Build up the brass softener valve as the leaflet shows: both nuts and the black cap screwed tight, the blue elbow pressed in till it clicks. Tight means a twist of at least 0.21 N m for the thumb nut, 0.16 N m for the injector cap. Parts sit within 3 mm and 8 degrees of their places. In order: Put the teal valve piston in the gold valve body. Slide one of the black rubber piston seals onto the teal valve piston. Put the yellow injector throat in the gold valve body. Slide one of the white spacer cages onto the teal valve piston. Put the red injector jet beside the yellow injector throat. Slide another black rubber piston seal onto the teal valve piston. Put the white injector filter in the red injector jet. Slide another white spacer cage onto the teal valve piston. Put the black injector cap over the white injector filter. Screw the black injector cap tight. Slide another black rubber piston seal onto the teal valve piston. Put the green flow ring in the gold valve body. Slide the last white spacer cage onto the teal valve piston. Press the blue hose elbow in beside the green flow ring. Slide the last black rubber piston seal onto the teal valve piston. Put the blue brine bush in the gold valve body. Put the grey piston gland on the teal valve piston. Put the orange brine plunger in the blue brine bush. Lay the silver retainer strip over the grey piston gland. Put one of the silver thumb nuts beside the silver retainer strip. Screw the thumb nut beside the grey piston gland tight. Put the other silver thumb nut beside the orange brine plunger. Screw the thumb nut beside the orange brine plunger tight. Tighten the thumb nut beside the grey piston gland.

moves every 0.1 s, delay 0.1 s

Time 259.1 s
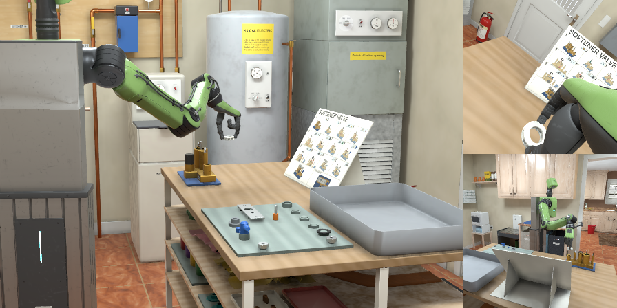C510 R497595889501600500594499534022t515520624i515570625m506544566r490541559e461571812

B500500538
R501499499 B500500529
B500500521
B500500512
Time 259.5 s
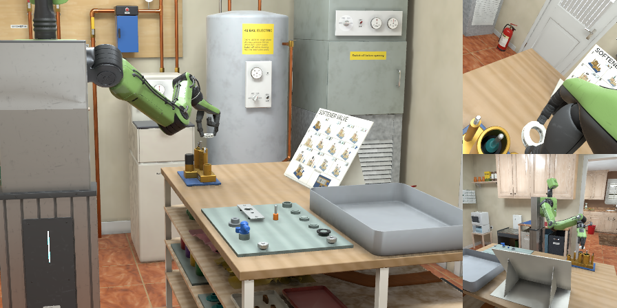C510 R481595902501600500590499544022t515520624i515570625m506544566r490541559e454571820

R501500499
Rt499507499
R500500500
hold
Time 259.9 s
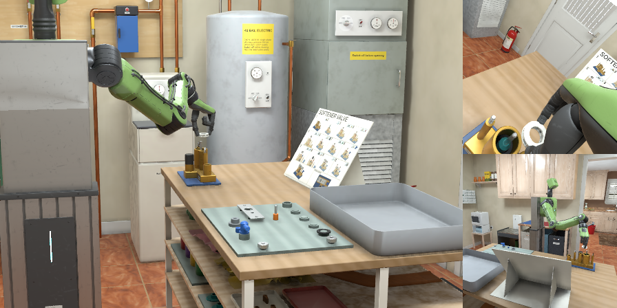C510 R479595903501600500589499545022t515520624i515570625m506544566r490541559e453571821

R499500500500500500500
hold
hold
hold
R496501506500497500500
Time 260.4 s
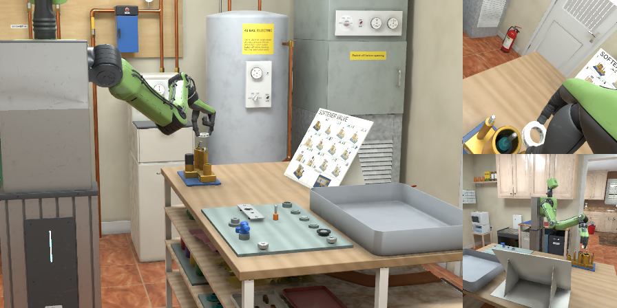C510 R479595903501600500589499545022t514520624i515570625m506544566r490541559e453571820

R492502511499494501500
R492507510499494501500
R495512507499495500500t502507499
R498516503500497500500
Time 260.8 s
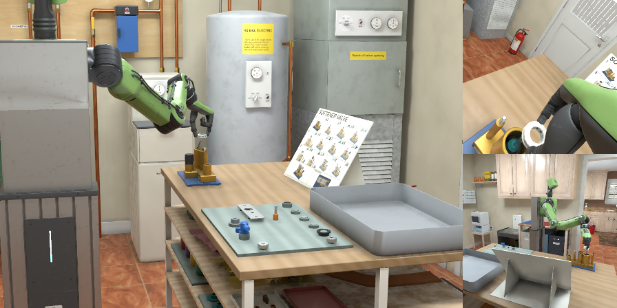C510 R476597906500600499586500551022t514520624i515570625m506544566r490541559e451570822

R499517501
R500518500500499500500
R500517500500499500500
R500510500
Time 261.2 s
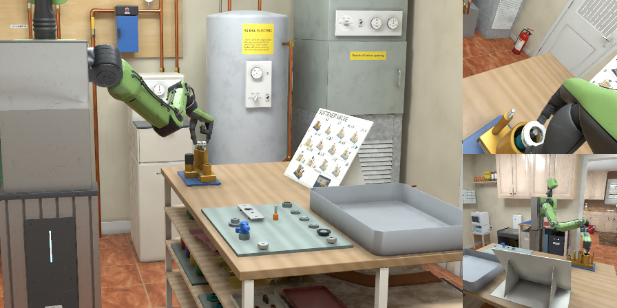C510 R476605907500600499584500554022t516520624i515570625m506544566r490541559e450573821

hold
hold
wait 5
R499500502500500501500
R498502503499500501500
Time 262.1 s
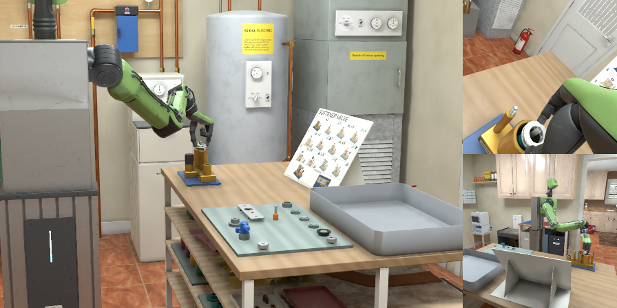C510 R476606907500600499584500554022t516520624i515570625m506544566r490541559e450573821

R498503502499500501500
R499504501
R500504500
R500504500t500505499i501496499
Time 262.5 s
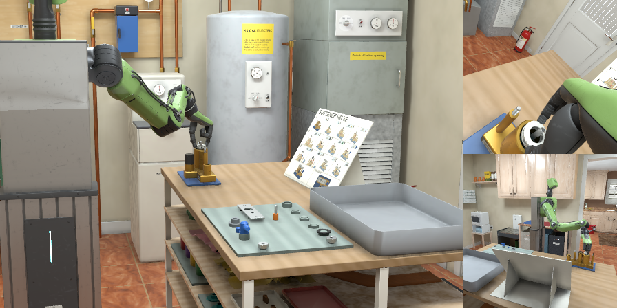C510 R476608908499600498584502554022t516520624i515570625m506544566r490541559e449573822

R500503500t500502500i500499500
Rt500499500i500501500
Rt500498500i500502500
Rt500496500i500503500
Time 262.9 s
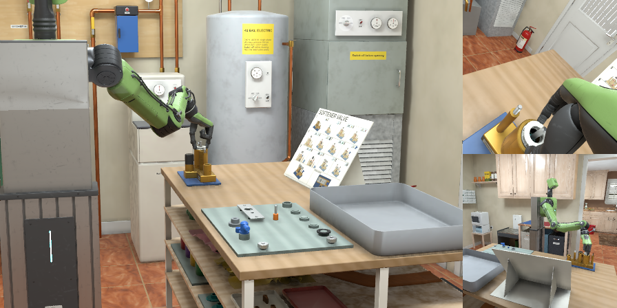C510 R476609908499600499584502554024t515519624i515571626m506544566r490541559e449573822

Rt500495500i500504500
Rt500496500i500507500m500500504r500499503
Rt500499500i500505500m500500505r500499505
Rm500500506r500499505
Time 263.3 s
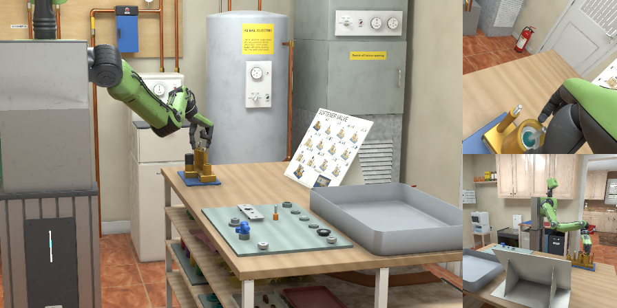C510 R476609908499600499584502554031t515514624i515577626m506543569r490541561e449573822

Rr500500504
Rm500500503
hold
hold
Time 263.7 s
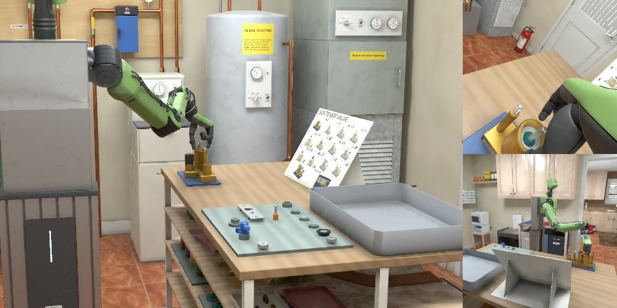C510 R476609908499600498584502554031t515515624i515579625m506543574r490540566e449573822

R500492500
R501484500500501500500t500504500i501495500
R511477498497502500500t500505500
R524474495494503499500t500505500i500495500
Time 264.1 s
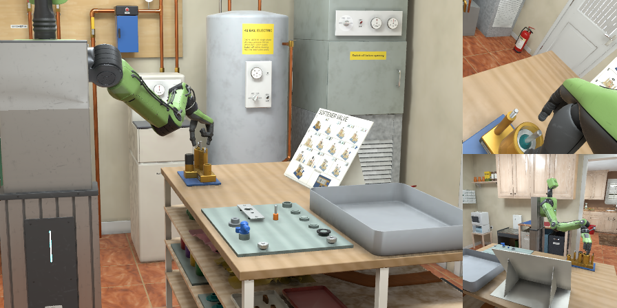C510 R477603907499600497585503552027t515518624i515575626m506543574r490540566e450571823

R535472492492503499500t500504500i500496500
R540473489491503500500t500502500
R543473486491502502500t500505499i501494499m500500497r500500498
R543473482491502502500t500501500i500498500m499500500r500499500
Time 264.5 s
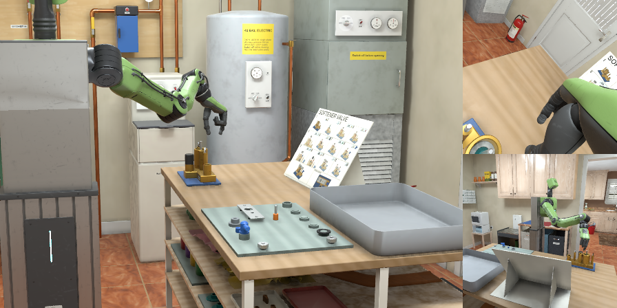C510 R494592903498599484587510548020t516522624i516570625m506543574r490540565e455558828

R542474479492502503500t500505499i500495499m500500499r500500499
R541475477493501503500t499499500i499502500m500500502r500500501
R541476475495501504500
R539477472496501504500r500500501
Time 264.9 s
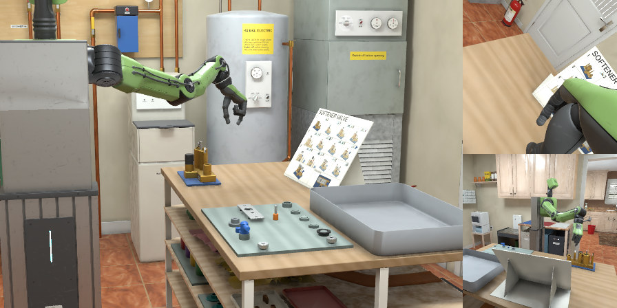C510 R511581893492596475587519545018t515523624i515570625m506543574r490540565e462544829

R538477470496500505500
R536478467497499505500
R536479465498499505500
R534481464499499505500
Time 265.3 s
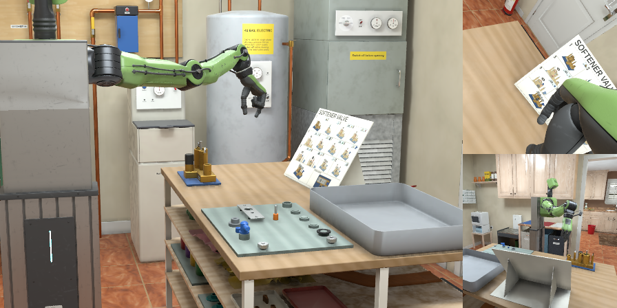C510 R527571879485594470585528544020t515522624i515571625m506543575r490540566e470532824

R533482462500499505500
R531483460500499504500
R530483458501499504500
R528484457502499505500
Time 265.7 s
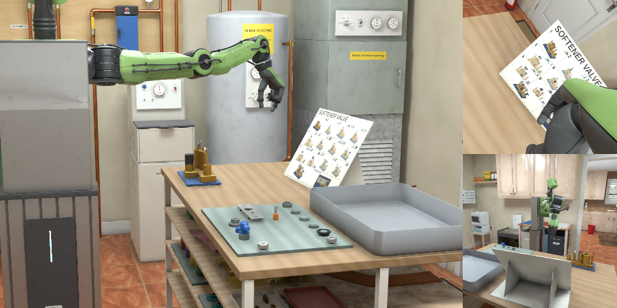C510 R539565864479593470583533546020t515522624i515571625m506543575r490540566e476525819

R526486456502498505500
R525487454502498504500
R524487453503498503500
R522488453504498503500
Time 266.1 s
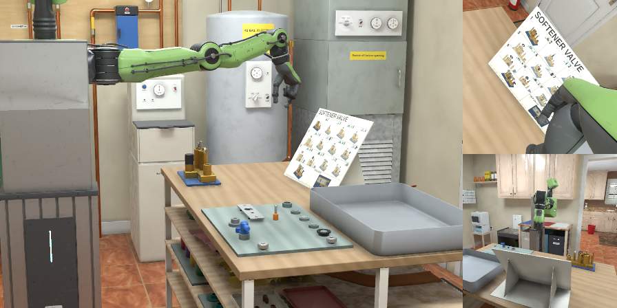C510 R551558842473593474579537550020t515522624i515571625m506543575r490540566e485517805

R520489452504498503500
R519491450505498503500
R517495449505498502500
R515499448505498502500
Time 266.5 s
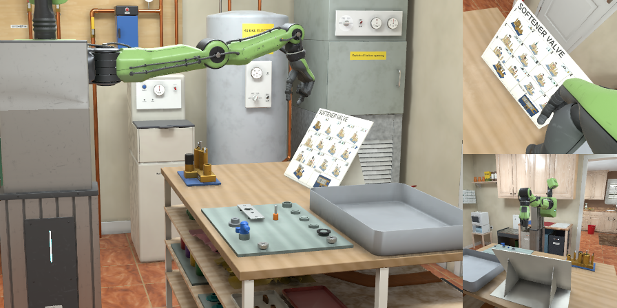C510 R559555821470593480575536555020t515522624i515571625m506543575r490540566e491515792

R513502448506498502500
R511506448506497502500
R509510448506497502500
R506513448506498502500
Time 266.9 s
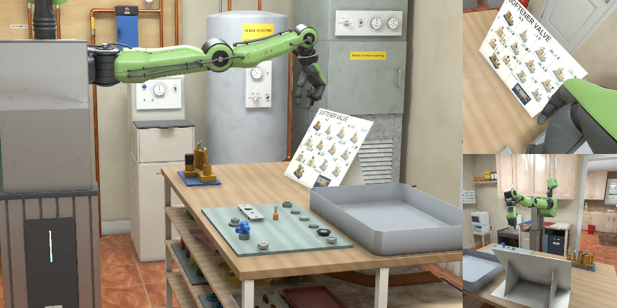C510 R564557802468594486572534560020t515522624i515571625m506543575r490540566e494516781

R504515448507498502500
R502517448507498501500
R501518449506498500500
R498518449506498499500
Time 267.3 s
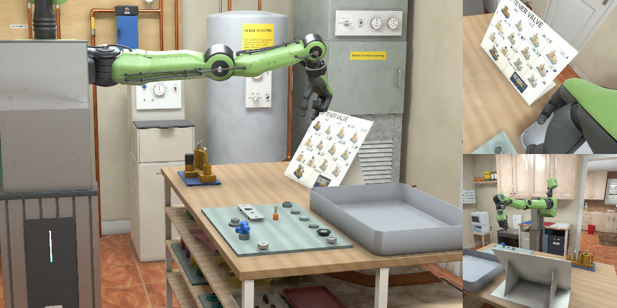C510 R566563780466594495570529565020t515522624i515571625m506543575r490540566e495521767

R496518450506498499500
R493520450506499498500
R491521451506499498500
R489521452505499497500
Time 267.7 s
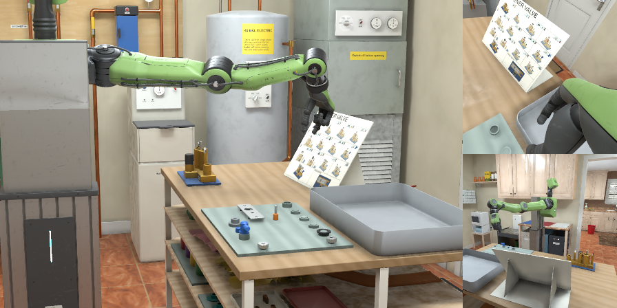C510 R564572759469595503569521569020t515522624i515571625m506543575r490540566e495530755

R486522453505500497500
R484524455504500496500
R481525456504500496500
R478525457503500495500
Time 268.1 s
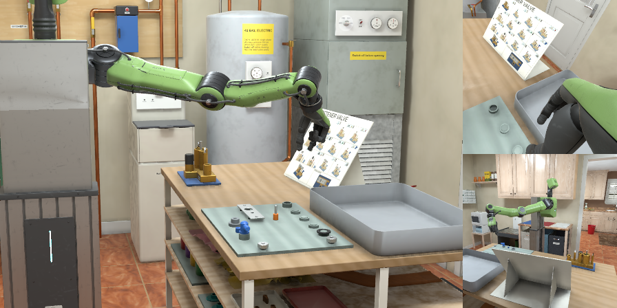C510 R557583737475596510570511571020t515522624i515571625m506543575r490540566e491544744

R476526459502501495500
R474526462501501495500
R471527464501501494500
R469528466500502494500
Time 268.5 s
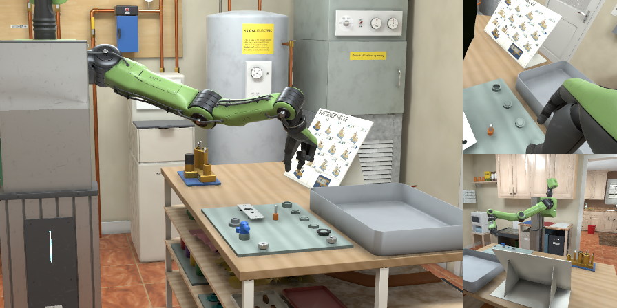C510 R546595720484598513571502570020t515522624i515571625m506543575r490540566e485557740

R467528469499502494500
R465528472497502495500
R463528474496502495500
R462528477495503495500
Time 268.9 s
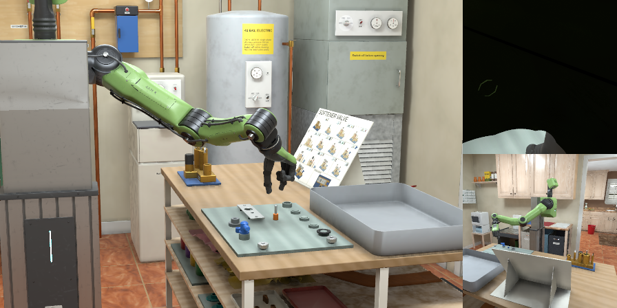C510 R531607708493599510574498567020t515522624i515571625m506543575r490540566e478570741

R461527480494503495500
R462526483493502496500
R467520488494502498500
R475514492496501499500
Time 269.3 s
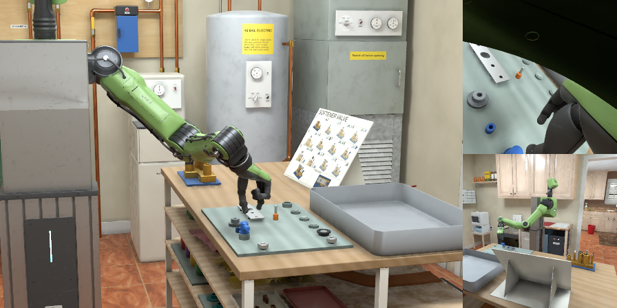C510 R516617701500600502576499564020t515522624i515571625m506543575r490540566e471581745

R486508495
R495503497499500500500
R500500499
hold
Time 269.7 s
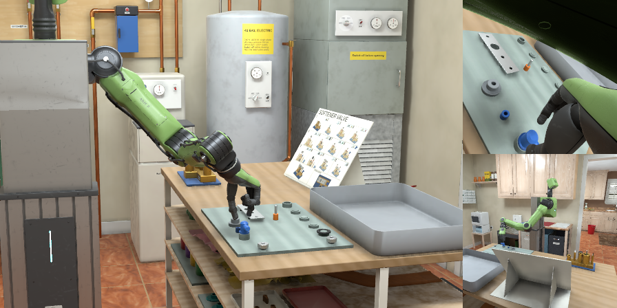C510 R512619700500600499577500564020t515522624i515571625m506543575r490540566e469583746

hold
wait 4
R503508500500503500500
R505516501500507500500
R504518501500509500500
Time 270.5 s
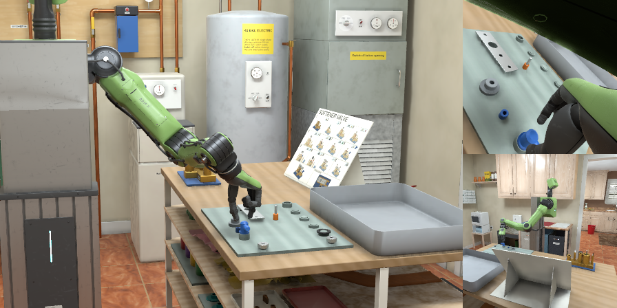C510 R513622700500600500579500562020t515522624i515571625m506543575r490540566e469583746

R501514500500509500500
R500511500500508500500
R499508499499506500500
R499504499499504500500
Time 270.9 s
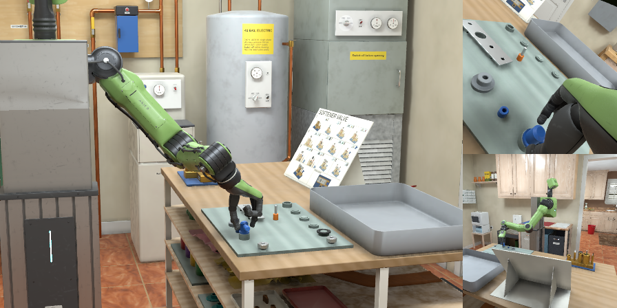C510 R514628700500600500586500551020t515522624i515571625m506543575r490540566e468585750

hold
R500500500500500500500
Rt500504500i500497500
Rt500505500i500496500
hold
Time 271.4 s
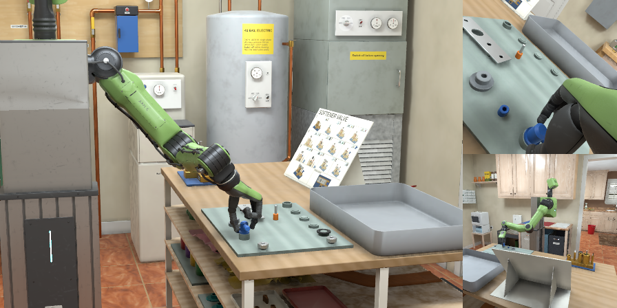C510 R514628700500600500587500550017t515524624i515569625m506543574r490540566e467585750

Rt500504500i500496500
Ri500496500
Rt500503500i500496500
Rt500503500i500496500
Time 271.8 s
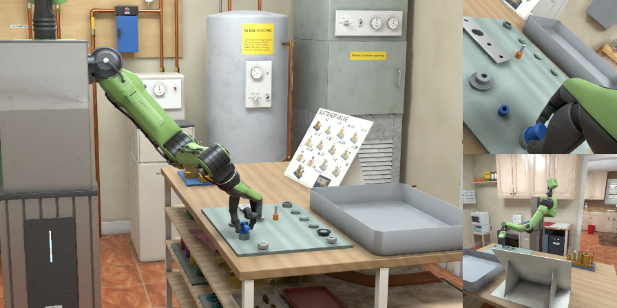C510 R514628700500600500587500550011t515528624i515565625m506543574r490540566e467585750

Rt500504500i500496500
Rt500501499i500498499m500500499
Rt501504499i501495498m500500497r500500498
Rr500500497
Rt501506499i501495499m500500497
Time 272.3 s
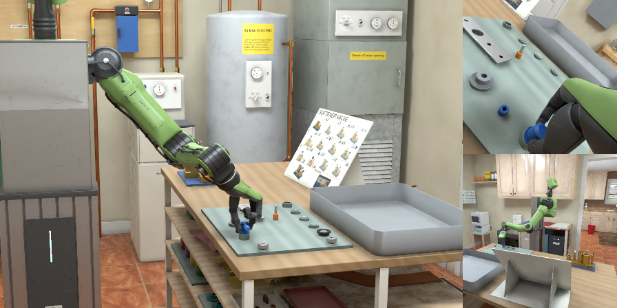C510 R514628700500600499587500550009t515529624i516563625m506544573r490540565e467585750

Rt500506499m500500497r500500497
Rm500500497r500500497
Ri500495499m500500497
R500499500
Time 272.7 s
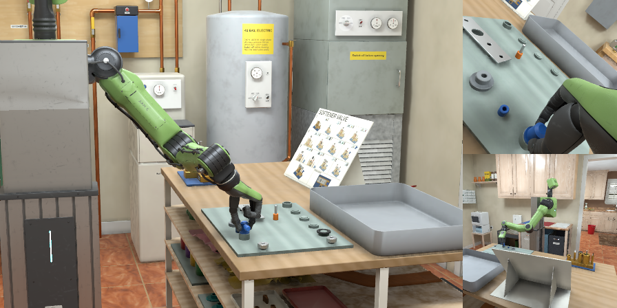C510 R514628700500600500587500550008t515530624i516563625m506544569r490540561e467585750

R500494500500496500500m500500498r500501498
R500488500500492500500
R500485500500489500500
R502484501500488500500
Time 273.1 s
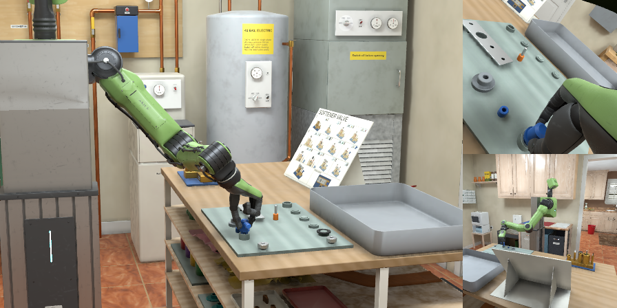C510 R514625700500600500583500556008t515530624i515563625m507544567r490541559e468584748

R511479503502489501500
R523475507504491502500
R533472512506494503500
R538470517506496505500
